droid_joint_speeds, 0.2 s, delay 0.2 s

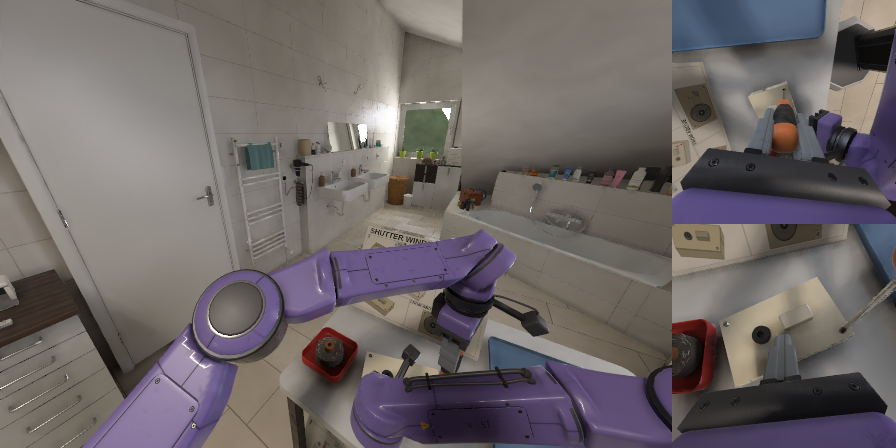R joints 106 18 69 116 24 108 86, 486 -40 56, 65 -21 -73, -32 -95 -1, 0. L joints 120 -9 77 59 89 111 -93, 475 -122 204, 0 0 -100, -84 54 0, 29. Torso joints 687. Base. Camera 137 21 591, 90 21 -38, 23 -97 0

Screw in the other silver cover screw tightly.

[0.00, 0.00, 0.00, 0.00, 0.00, 0.00, 0.00, 1.00, 0.00, 0.04, 0.02, 0.07, -0.01, -0.04, -2.08, 1.00, 0.000, 0.000, 0.000, 0.00]
